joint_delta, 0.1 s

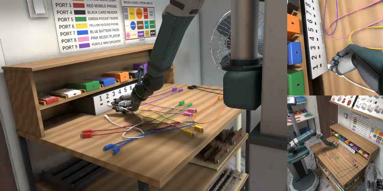R joints -86 66 85 -23 137, 101 736 827, -34 93 -13, 55 8 -83, 1, tips 15 38 123, 23 53 125, 6 55 126. Torso joints 645. Base. Camera -608 7 1117, 75 61 -25, 61 -79 -8

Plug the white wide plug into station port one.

R500503493504500499t497510496i501499500m500490495 B500500500
